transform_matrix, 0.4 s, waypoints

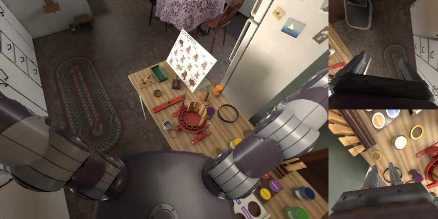R 330 -536 229, 0 1 -100, -13 99 1, 32. L 211 435 372, 0 0 -100, 1 100 0, 94. Base. Camera 8 -1 958, 50 0 -87, -1 -100 0
right matrix: -0.991 -0.132 0.000 0.330 -0.132 0.991 0.011 -0.536 -0.001 0.011 -1.000 0.229; gripper: 0.032
left matrix: -1.000 0.010 -0.003 0.211 0.010 1.000 0.003 0.435 0.003 0.003 -1.000 0.372; gripper: 0.094
base: 0.000 0.000 0.000

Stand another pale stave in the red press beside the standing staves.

right matrix: -0.904 -0.428 -0.001 0.305 -0.428 0.904 0.000 -0.642 0.001 0.001 -1.000 0.200
left matrix: -1.000 0.010 -0.003 0.211 0.010 1.000 0.005 0.435 0.003 0.005 -1.000 0.372
